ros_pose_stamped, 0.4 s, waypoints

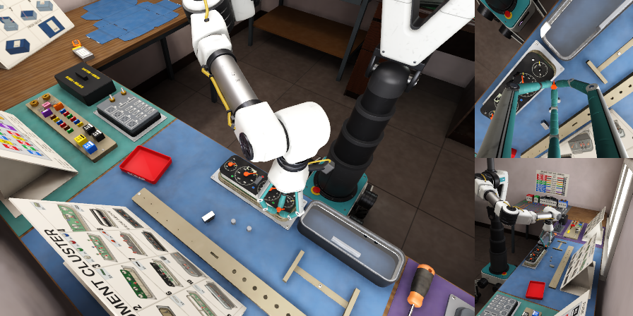R 496 -51 71, -1 0 -100, 96 27 -1, 9, tips 0 -11 199, 9 6 199, -9 7 199. Base. Camera 811 62 684, -49 -38 -79, -62 78 0
pose: {position: {x: 0.4960, y: -0.0514, z: 0.0710}, orientation: {x: -0.605, y: -0.797, z: 0.002, w: 0.002}}
gripper: {position: 0.0090}
thumb: {thumb_x: 0.0000, thumb_y: -0.0106, thumb_z: 0.1989}
index: {index_x: 0.0088, index_y: 0.0058, index_z: 0.1987}
middle: {middle_x: -0.0094, middle_y: 0.0067, middle_z: 0.1990}
base: {forward: 0.0000, left: 0.0000, turn_left: 0.000}

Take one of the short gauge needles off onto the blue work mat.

pose: {position: {x: 0.5512, y: -0.0509, z: 0.0184}, orientation: {x: -0.604, y: -0.797, z: 0.001, w: 0.001}}
gripper: {position: 0.0000}
thumb: {thumb_x: 0.0000, thumb_y: -0.0033, thumb_z: 0.1965}
index: {index_x: 0.0009, index_y: -0.0002, index_z: 0.1957}
middle: {middle_x: -0.0004, middle_y: 0.0005, middle_z: 0.1954}
base: {forward: -0.0002, left: -0.0003, turn_left: 0.000}
